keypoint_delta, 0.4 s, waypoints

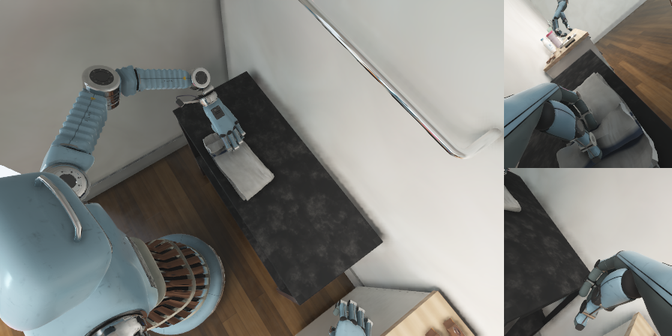R 227 862 -116, 0 100 0, 46 0 89, 32, tips 16 65 127, 25 113 127, 7 114 127, -11 114 122, -28 116 107. L -95 974 472, -1 100 0, -59 -1 80, 33, tips 16 -64 127, 25 -113 127, 7 -114 127, -11 -114 122, -28 -117 106. Camera 1015, 0 94 35, 100 0 0

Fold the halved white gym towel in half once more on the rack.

R500500500502500504498500496t500500499i500500500m500500500r500500500l500500500 L464494548499500504504500497t500501500i500500500m500499500r500500500l500500500
